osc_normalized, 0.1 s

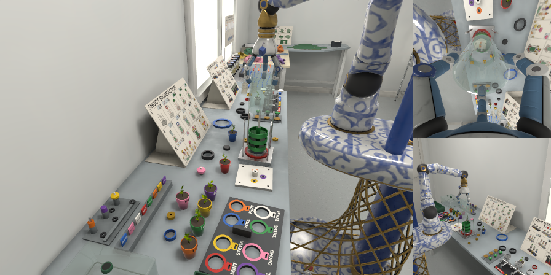R 393 78 345, 0 1 -100, 93 -37 -1, 89, tips 0 -54 147, 45 26 146, -45 26 147. Base. Camera 164 996 602, 40 -78 -48, -89 -45 -2

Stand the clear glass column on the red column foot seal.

[0.003, 0.000, -0.090, 0.000, 0.000, 0.000, -0.05, 0.000, 0.000, 0.000, 0.000, 0.000, 0.000, 0.000, 0.000, 0.000, 0.000, 0.000, 0.000]
